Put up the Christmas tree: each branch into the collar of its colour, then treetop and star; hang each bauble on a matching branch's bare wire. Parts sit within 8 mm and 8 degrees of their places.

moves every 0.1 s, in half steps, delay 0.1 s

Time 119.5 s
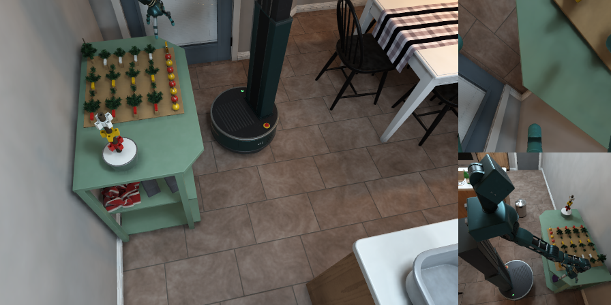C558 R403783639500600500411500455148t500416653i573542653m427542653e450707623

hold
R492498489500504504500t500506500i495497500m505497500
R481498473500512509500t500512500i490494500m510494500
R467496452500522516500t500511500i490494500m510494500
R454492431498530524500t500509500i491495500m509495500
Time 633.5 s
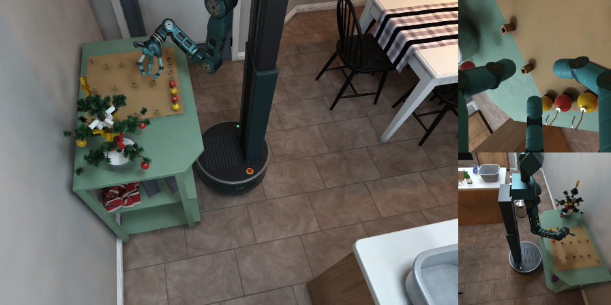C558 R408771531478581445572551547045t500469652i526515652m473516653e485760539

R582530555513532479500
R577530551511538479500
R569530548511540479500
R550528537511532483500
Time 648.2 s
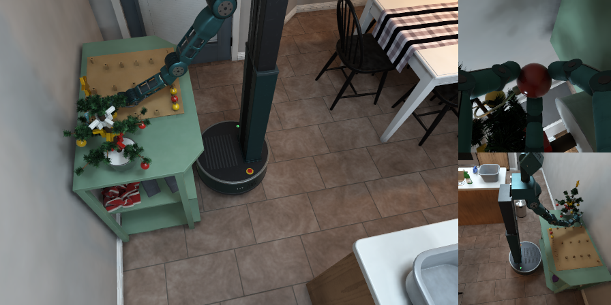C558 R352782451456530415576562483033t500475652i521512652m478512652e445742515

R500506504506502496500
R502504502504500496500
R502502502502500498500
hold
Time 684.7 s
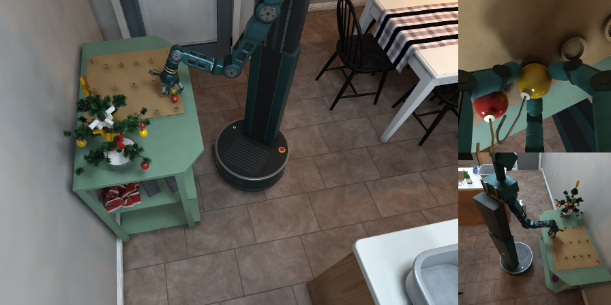C558 R432798529500597523570484569034t500475652i522512653m478513652e508754528

R500502494533516504500
R501504496533514504500
R501504496528512503500
R500502497521508502500
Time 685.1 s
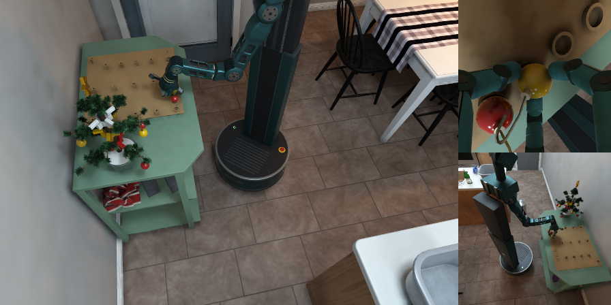C558 R432799529501589546578470555034t500475652i522512653m478513652e509754522

R499500499516506501500t500504499i494496498m505497498
Rt500501499i498499499m502499499
R500500500t500499500i501500500m499500500
Rt500499500i501501500m499501500
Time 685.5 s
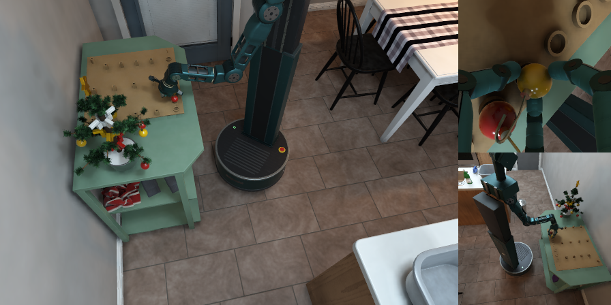C558 R432799529503584554580466549035t500475652i522513653m477513652e509754520

Rt500498500i502501500m498501500
Rt500498500i502501500m498501500
Rt500496500i503502500m497502500
Ri503502500m498501500
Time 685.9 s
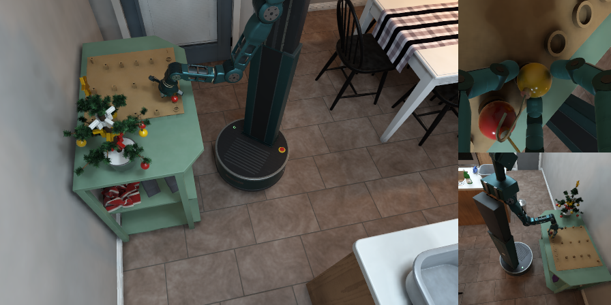C558 R432799529502584554580466549040t500472653i524514653m475514653e509754520

hold
Rt500499500
hold
R500500500493502499500
R499500501487502496500
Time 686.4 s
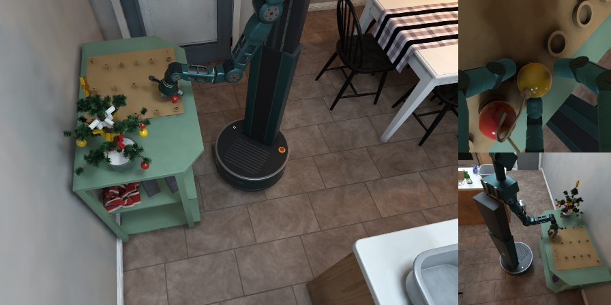C558 R432799529503585553580467550045t500469653i527515653m473515653e509754520

R499498504480504494500
R499498504473506490500
R497498506469506489500
R497498506469506489500
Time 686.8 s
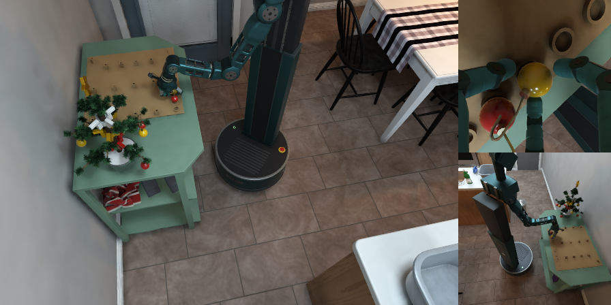C558 R432799529509592538580470552045t500469653i527515653m473515653e506753522

R497498506468506490500
R499498507468506490500
R499500507468506490500
R499500504469506489500
